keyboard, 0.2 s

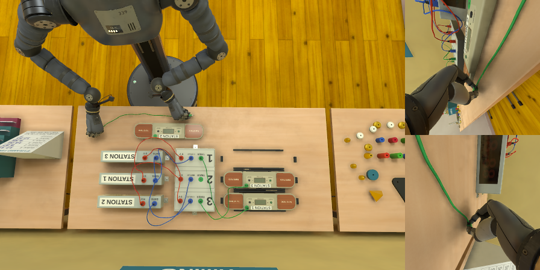R -557 1241 199, -60 71 -37, 52 0 -85, 0, tips 14 36 123, 16 56 126, 7 44 64, -9 40 58, -21 40 52. L -72 1240 298, 70 71 1, -1 0 100, 0, tips 15 -38 124, 16 -59 126, 7 -44 64, -10 -41 57, -21 -40 52. Base. Camera 1261, 0 99 15, 100 0 0

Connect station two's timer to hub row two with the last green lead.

R> d15 r27 w2 e1 l2 thumb -1 -11 6 index -3 12 8 middle 0 1 -1 ring 0 0 -1 L> a3 r29 s11 k1 q1 j3 thumb -2 12 7 index -3 -11 7 middle 0 -1 0
